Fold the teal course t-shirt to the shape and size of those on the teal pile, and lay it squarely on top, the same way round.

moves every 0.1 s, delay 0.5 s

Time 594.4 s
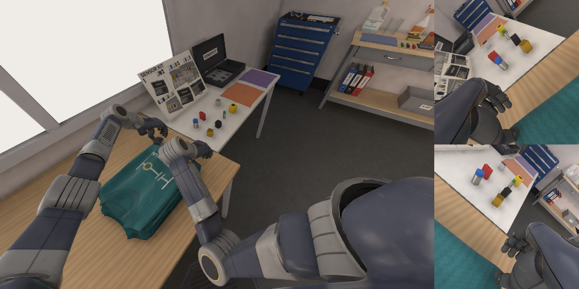C549 R480642352502600503546496589031t515524625i521570625m504570625r487571622l472573609e503622262 L431642384503600503437504423033t515477624i521430625m504430625r488429622l472427609e416591287

R502483500503500498500t500498500i500502500m500502500r500502500l500502500 L502483499503500497500t500502500i500498500m500498500r500498500l500498500
R502484500504500498500 L501483499503500498500
R501485500504500498500 L501484499503500498500
R501490499 L501490499e496496499
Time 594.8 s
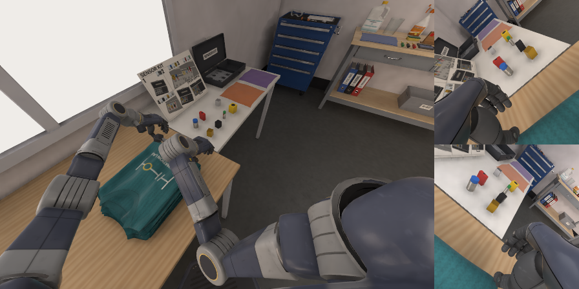C549 R481637353504600508546491588035t515522625i521572625m504572626r487573622l472574609e501621262 L432637385505600507437509423035t515478624i521428625m504428625r488427622l472426609e415590287

hold
L501499499
hold
hold
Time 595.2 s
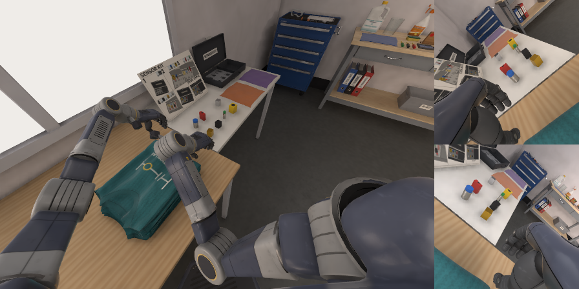C549 R481629353507599513545485588039t514520625i521574625m504574626r487575622l472576609e500620262 L432629386509599512437515424039t515480624i521426625m504426625r488425622l472424609e413591285

hold
R504498500500499500500t501498500i500502500m500502500r500502500l501502500 L497496493501499500500t500502500i500498500m500498500r500499500l500498500
R506497501t501496500i500504500m500503500r500503500l501504500 L492493488501498500500t500503500i500497500m500497500r500497500l500496500
R508497501501498500500 L489492485500498499500t500503500i500497500
R509497502501498500500t500497500i500503500m500503500r500503500l500503500 L489491484500498499500t500504500i500497500m500497500r500496500l500496500
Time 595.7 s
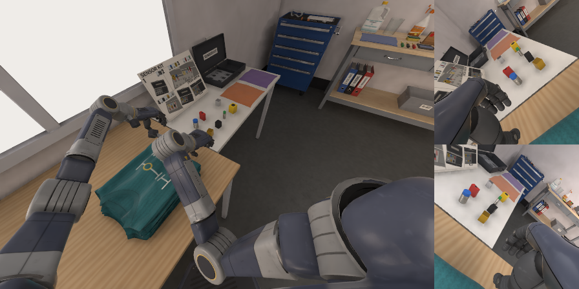C549 R481627354508599515545483588039t514520625i521574625m504574626r487575622l472576609e500620263 L432627386511599513437517424040t515481624i521426625m504426625r488425622l472424609e411590285

R510497502500498500500t500498500i500502500l500502500 L489491483500498500500
R510496502500497500500t500497500i500503500m500503500r500503500l500503500 L487490482501498500500t500504500i500497500m500496500r500497500l501497500
R511495503501497500500t500497500m500503500 L485490480501498499500
R512496503501497500500t500497500i500503500m500503500r500503500l500503500 L485488479500497499500t500503500i500496500m500497500r500497500l500497500
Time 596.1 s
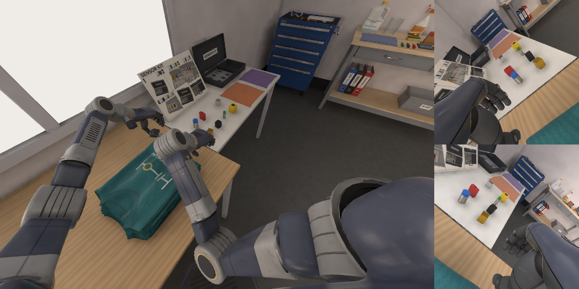C549 R483626354508598515544483588044t515517625i521577625m504576626r487577622l473579609e500620263 L430625383510598514439518423044t515482624i521424625m504423625r488423622l472421609e409593282

R513496503500497500500t500497500m500503500r500503500 L484488478500497500500l500498500
R513495503500497500500t500497500i500503500m500503500r500504500l500503500 L483487477500497500500t500503500i500496500m500497500r500496500l500497500
R514495503501497500500t500497500i500503500 L482487476500497499500
R514495504501497500500t500497500i500504500m500503500r500503500l500503500 L482487474501497499500t500504500i500497500m500497500r500497500l500498500e488504481
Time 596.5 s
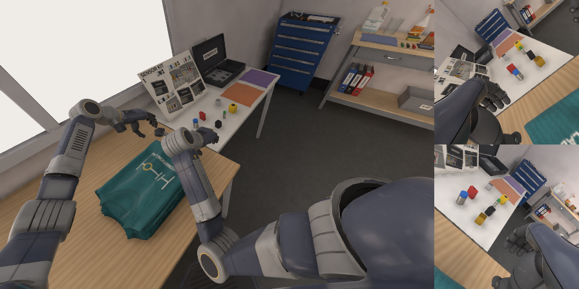C549 R487625355508598516540482590050t515514625i521580625m504580626r487580622l473582609e502621263 L424622375511598516442519421051t515486624i521421625m504420625r488420622l472417609e403596275

R516496503500497500500t500497500 L483491470500496500500m500498500l500498500
R518498502500496500500t500496500i500503500m500504500r500503500l500503500 L484495465500495500500t500503500i500497500m500497500r500497500l500497500
R519499502501496500500e505504500 L484497463500495500500t500502500
R519499502501496500500t500497500i500503500m500504500r500504500l500503499 L484498462500494500500t500503500i500497500m500496500r500497500l500498499
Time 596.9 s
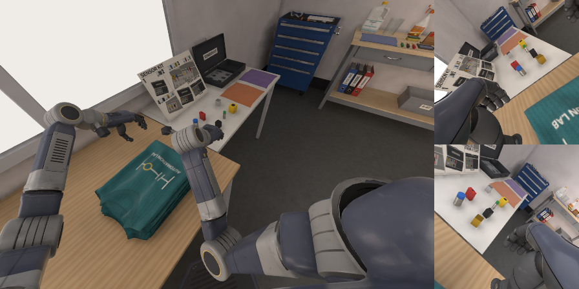C549 R492623357507598517536481591057t515511625i521583625m504583626r487584622l473586609e504622264 L416616366511598517446520418058t515489624i521416625m504417625r487416622l472414609e399600268

R519499502500496500500t500498500 L483498461499494500500
R520499502500496500500t500497500i500503500m500503500r500503500l500504499 L483498460499495500500t500503500i500497500m500497500r500497500l500496499
R520499502500496500500 L483498460499495500500t500503500m500498500r500497500l500495498
R520499502501496500500t500496500i500503500m500503500r500503500l500504499 L484499461499494500500t500503500i500497500m501497500r500497500l499494498
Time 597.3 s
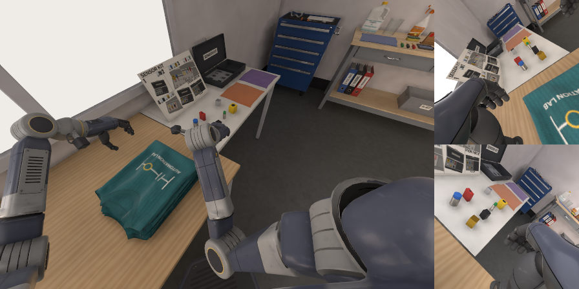C549 R499622359506598518531481593064t515507625i521587625m504587626r487587622l472590609e506624265 L408613352510598519451521415064t515493624i521413625m504414625r487413622l472411609e394605257

R520499502501496500500i500503500 L484499461499494500500t500503500i500497500r500497500e504509473
R520499502500496500500t500496500i500504500m500503500r500504500l500502499 L484498461500494500500t500503500i500497500m500497500r500497500l499495498
R519499502500496500500 L484498462500495500500t500503500i500497500m500497500
R519499502500496500500t500497500i500503500m500503500r500503500l499504498 L484498463499495500500t500503500i500497500m500497500r500497500l500497499
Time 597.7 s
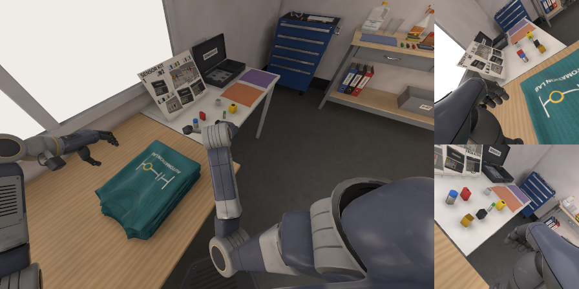C549 R507622360505598519525481595071t515504625i521590625m504590626r487590622l473592608e509625266 L400613335509598519459521411070t515496624i521410625m503410625r487410622l473411609e394612244

R518499502500496500500 L484498464499495500500t500503500m500497500
R518499502501497500500t500497500i500503500m501504500r500503500l499505498 L486499464499495500500t500504500i500497500m500497500r500496500l500495498
R517500502501497500500 L486498465499495500500
R517499501500497501500t500497500i500503500m500503500r500503500l500506498 L486498467500495500500t500503500i500497500m500497500r500497500l500497499
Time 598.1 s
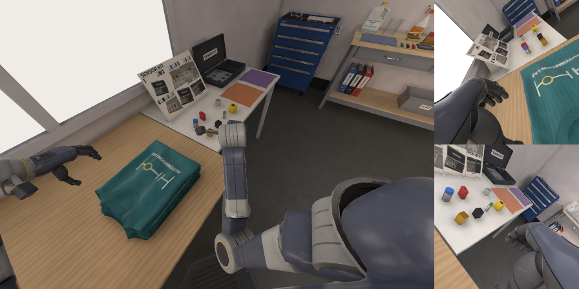C549 R515622361504598519519480596078t515500625i521594625m504593626r487594622l473593608e512627267 L392612319507598520468521408077t515499624i521407625m504407625r487406622l472406608e397617232

R516499501500497500500 L487498469500495500500
R515499501501497500500t500497500i500503500m500503500r500503500l500503498 L488499471499496500500t500503500i500497500m500496500r500497500l500498499
R514500501501497500500 L489499472499496500500e503500487
R513500501500497500500t500497500i500503500m500504500r501504500l499504498 L490499474500496500500t500503500i500497500m500497500r500496499l500496498
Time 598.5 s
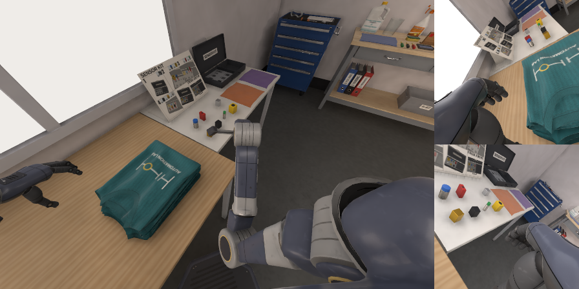C549 R522621362503598520514480597085t515497625i521597625m504597626r487597622l472595607e515628269 L385612303505598520475521405085t515503624i521403625m504403625r487403622l472403606e401620223

R513499501500498500500 L490498476500497500500m500498500
R512499501500498500500t500497499i500502499m500503499r500503500l499505497e497498506 L491498478499497500500t501502500i500497500m500497500r500497500l500497498
R510500501500498500500m500502500 L492499480499497500500
R508500501500498500500 L494499483500497500500
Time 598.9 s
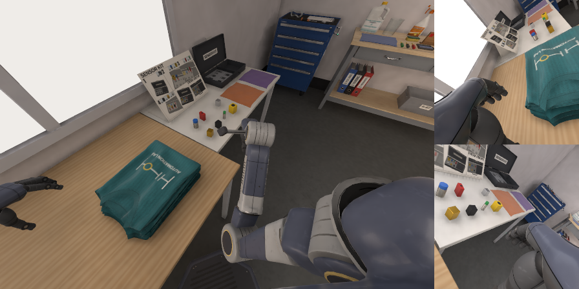C549 R529621363502598521509479597092t515493625i521600625m504600626r487600622l473598606e516628271 L378611290504598521482521404092t515507624i521400625m504400625r487400622l472401605e404622218

R506499500 L497499489l499498499
Ri500504499
hold
hold
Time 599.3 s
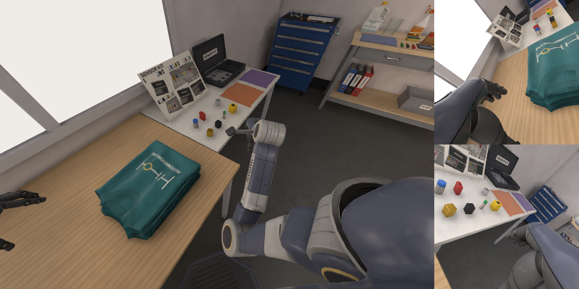C549 R533621364501598521505479598096t515491624i521602626m504603625r488604622l472601604e516628274 L374611280503598520487521403096t515510624i521397625m504397625r487396622l473398604e406622213

hold
hold
hold
hold
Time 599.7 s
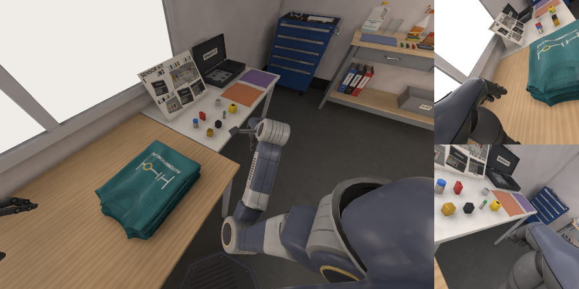C549 R535621364501598521504479598096t515489623i521601626m504604626r487604622l472600605e516627275 L372611276502598521489521403096t516510624i521397625m504396625r487395622l472399604e407623212

hold
hold
hold
hold
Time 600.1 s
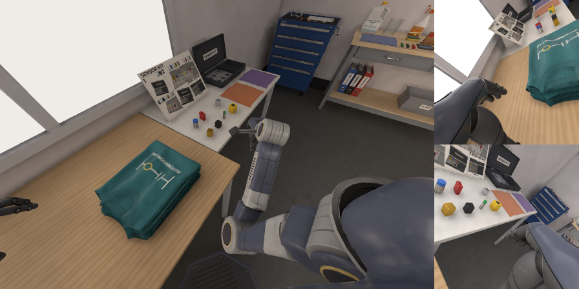C549 R535621364501598521504479598096t515489623i521604625m504604626r487604622l472600605e516627275 L372611276503598521489521403096t516510624i521397625m504396625r487395622l472398604e407623212

hold
hold
hold
hold
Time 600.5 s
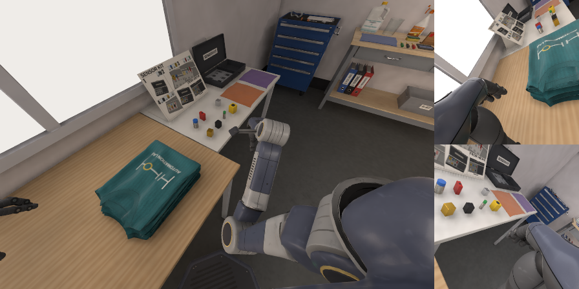C549 R535621364501598521504479598096t515489623i521604625m504604626r487604622l472600605e516627275 L372611276503598521489521403096t516510624i521397625m504396625r487395622l472398604e407623212

done
